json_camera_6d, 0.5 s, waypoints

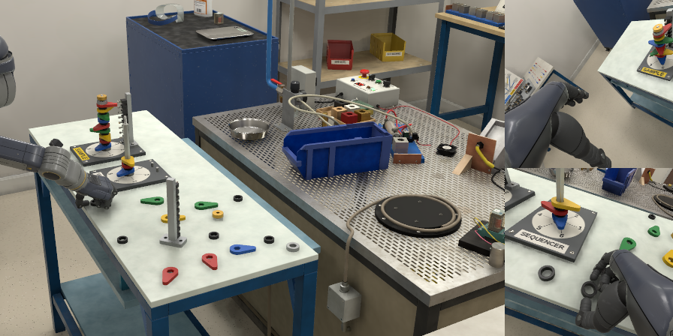R -426 100 1911, -20 68 70, 89 -17 42, 18, tips 17 24 106, 17 70 107, 6 43 74, -10 40 66, -22 39 59. L -736 -258 1854, -2 91 41, 5 41 -91, 96, tips 15 12 123, 21 -106 124, 4 -106 125, -13 -107 122, -28 -104 102. Base. Camera 886, 2 -91 -41
{"right": {"position": [-0.426, 0.100, 1.911], "rotation": [-0.409, -0.710, 0.573, 0.891, -0.174, 0.420], "gripper": 0.018, "thumb": [0.017, 0.024, 0.106], "index": [0.017, 0.070, 0.107], "middle": [0.006, 0.043, 0.074], "ring": [-0.010, 0.040, 0.066], "little": [-0.022, 0.039, 0.059]}, "left": {"position": [-0.736, -0.258, 1.854], "rotation": [0.999, -0.005, 0.052, 0.049, 0.411, -0.910], "gripper": 0.096, "thumb": [0.015, 0.012, 0.123], "index": [0.021, -0.106, 0.124], "middle": [0.004, -0.106, 0.125], "ring": [-0.013, -0.107, 0.122], "little": [-0.028, -0.104, 0.102]}, "base": [0.000, 0.000, 0.000]}

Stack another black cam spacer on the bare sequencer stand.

{"right": {"position": [-0.426, 0.102, 1.912], "rotation": [-0.409, -0.710, 0.573, 0.891, -0.175, 0.419], "gripper": 0.012, "thumb": [0.017, 0.026, 0.106], "index": [0.017, 0.064, 0.107], "middle": [0.006, 0.043, 0.074], "ring": [-0.010, 0.040, 0.066], "little": [-0.021, 0.039, 0.060]}, "left": {"position": [-0.737, -0.258, 1.853], "rotation": [0.999, -0.005, 0.051, 0.049, 0.412, -0.910], "gripper": 0.096, "thumb": [0.015, 0.012, 0.123], "index": [0.021, -0.106, 0.124], "middle": [0.004, -0.106, 0.125], "ring": [-0.013, -0.107, 0.122], "little": [-0.028, -0.104, 0.102]}, "base": [0.000, 0.000, 0.000]}
